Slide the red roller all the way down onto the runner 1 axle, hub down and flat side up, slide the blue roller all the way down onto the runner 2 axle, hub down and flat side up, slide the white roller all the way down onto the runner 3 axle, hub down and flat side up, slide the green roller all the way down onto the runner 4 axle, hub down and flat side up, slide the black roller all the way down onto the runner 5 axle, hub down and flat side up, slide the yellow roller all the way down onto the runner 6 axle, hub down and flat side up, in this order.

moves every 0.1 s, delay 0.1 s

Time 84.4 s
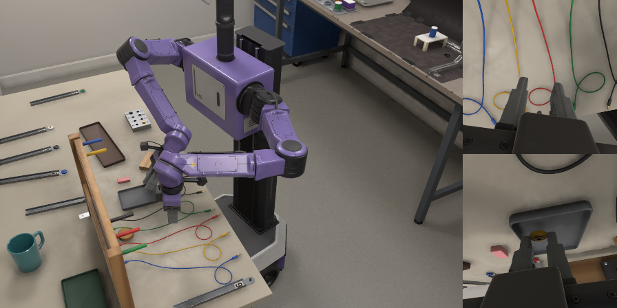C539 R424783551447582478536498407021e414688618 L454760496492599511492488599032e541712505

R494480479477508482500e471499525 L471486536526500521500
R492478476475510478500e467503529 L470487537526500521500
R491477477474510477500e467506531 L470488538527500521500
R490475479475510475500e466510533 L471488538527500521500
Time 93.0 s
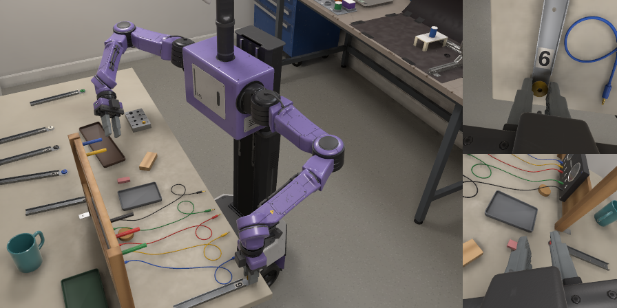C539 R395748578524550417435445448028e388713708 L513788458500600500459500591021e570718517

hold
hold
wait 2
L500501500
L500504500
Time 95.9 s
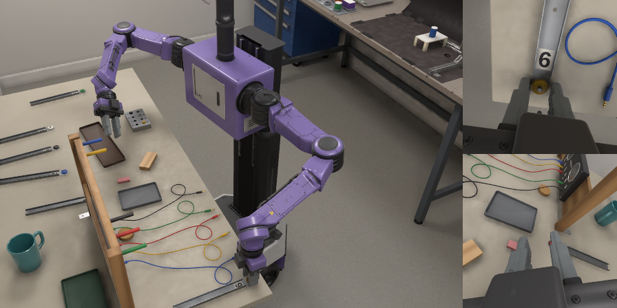C539 R395748578524550417435445448028e387713708 L513787458500600500459500591028e570718517

L508464506
L517457513
L528456521
L539462529
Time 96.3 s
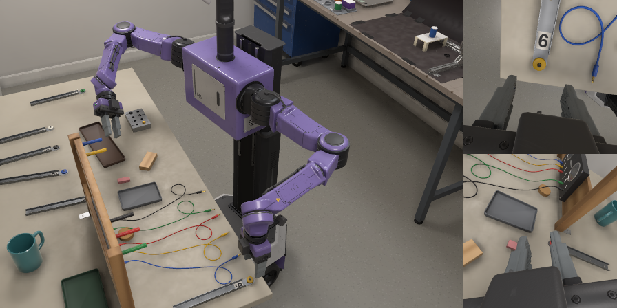C539 R395748578524550417435445448028e387713708 L517774461500600500459500591060e574717520

L543468532
L541471530
L532473524
L521475516
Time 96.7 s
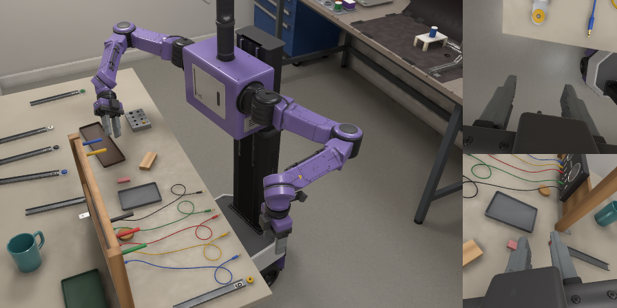C539 R395748578524550417435445448028e387713708 L531762471499600499459500591060e586717532

L511481509
hold
L501496501
hold
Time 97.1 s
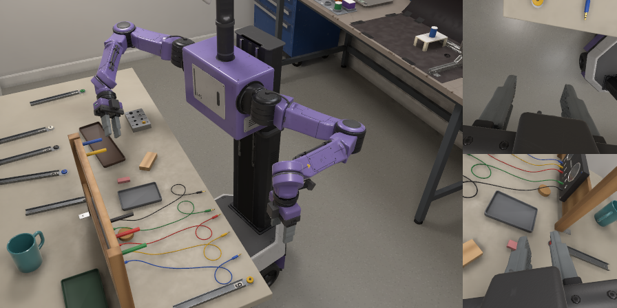C539 R395748578524550417435445448028e387713708 L535756474500600500459500591060e589717537

hold
hold
hold
hold
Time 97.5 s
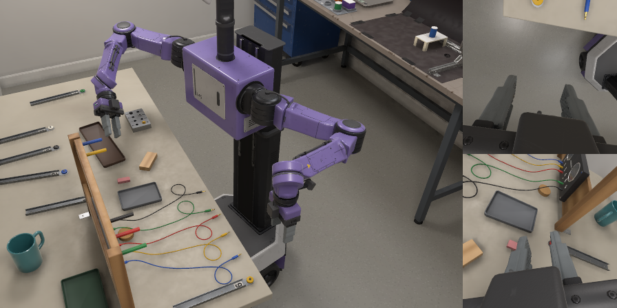C539 R395748578524550417435445448028e387713708 L535755474500600500459500591060e589717537

hold
hold
hold
hold
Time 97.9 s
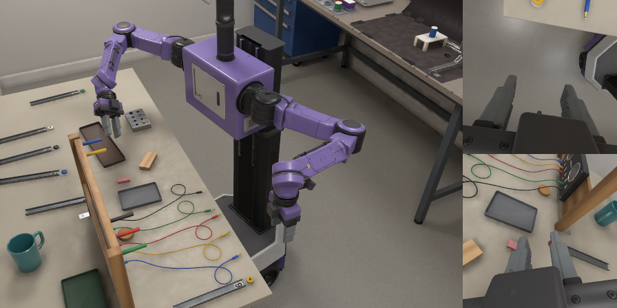C539 R395748578524550417435445448028e387713708 L535756474500600500459500591060e589717537

done
